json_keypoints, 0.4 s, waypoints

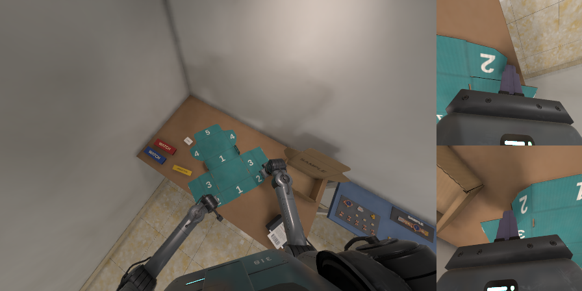R 308 -327 64, 1 -1 -100, -23 97 -2, 0. L 222 33 12, 0 1 -100, -23 97 1, 0. Base. Camera 214 -13 969, 35 -9 -93, -24 -97 0
{"right": {"points": [307.2, -325.3, 184.0, 310.3, -336.8, 64.1, 305.7, -317.3, 63.8]}, "left": {"points": [222.2, 30.9, 132.1, 219.6, 42.3, 12.2, 224.2, 22.9, 11.9]}, "base": [0.0, 0.0, 0.000]}

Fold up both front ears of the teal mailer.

{"right": {"points": [293.9, -272.0, 183.5, 296.5, -281.7, 63.5, 291.8, -261.8, 63.6]}, "left": {"points": [222.3, 27.5, 129.9, 220.3, 37.0, 9.9, 224.9, 17.6, 9.9]}, "base": [0.0, 0.1, 0.000]}
